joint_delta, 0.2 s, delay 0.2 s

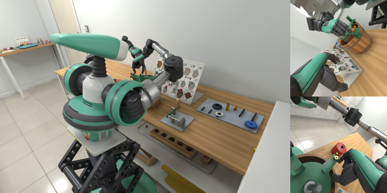R joints 116 8 -87 71 129 -73 -50, 475 143 223, -1 1 -100, -39 92 2, 24, tips 15 20 124, 14 76 125, 7 43 74, -9 40 66, -21 39 59. L joints 108 46 -78 48 135 -95 -100, 628 284 223, 23 -29 -93, 27 94 -23, 76, tips 16 -1 124, 24 -93 126, 6 -92 125, -10 -40 66, -21 -39 60. Torso joints 154. Base. Camera -267 -662 669, 60 61 -52, 68 -73 -9

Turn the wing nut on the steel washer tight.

R510551492597497537548497t500500500i500495500m500500500r500500500l500500499 L499501500501500501500499t500500500m500500500r500500500l500500500 B500500500
